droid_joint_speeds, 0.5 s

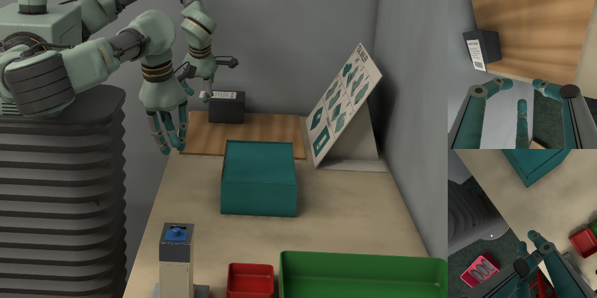R joints 115 69 -96 133 -102 96 -79, 367 -253 215, 14 24 -96, 43 -89 -16, 30, tips 0 34 130, 12 13 155, -16 8 155. L joints 124 43 -130 128 -124 113 -23, 389 331 160, 1 50 -86, 47 -77 -44, 39, tips 0 28 147, 24 -13 147, -24 -14 147. Torso joints 316. Base. Camera 515 -1665 707, -3 94 -34, 100 4 3

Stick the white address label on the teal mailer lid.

[0.00, 0.00, 0.00, 0.00, 0.00, 0.00, 0.00, 0.79, 0.000, 0.000, 0.000, 0.000, 0.000, 0.000, 0.000, 0.000, 0.000, 0.10, 0.36, -0.43, 0.12, -0.67, 0.27, -0.96, 0.74, 0.000, -0.003, -0.001, -0.003, 0.000, 0.000, 0.003, 0.003, -0.001, -0.001, 0.000, 0.000, 0.000]
